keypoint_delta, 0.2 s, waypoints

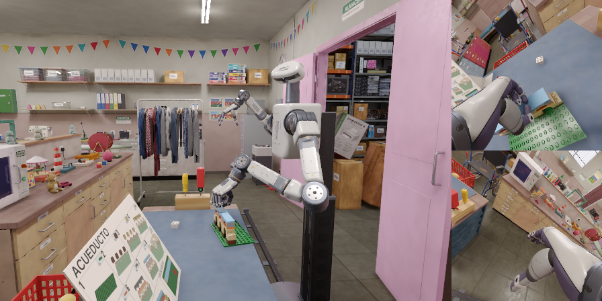R 19 70 1882, 0 100 0, -100 0 -7, 96, tips 15 -12 123, 21 106 124, 4 106 125, -13 107 122, -28 104 102. L -17 411 1153, 3 100 3, 96 -3 29, 0, tips 18 -36 105, 19 -54 106, 6 -44 73, -10 -40 66, -21 -40 59. Base. Camera 522, 0 13 99, 100 0 0

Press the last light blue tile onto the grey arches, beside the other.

R500500500 L501504501499500498499500498t500500501i499496502m500500501r500500500l500500500 B500500500
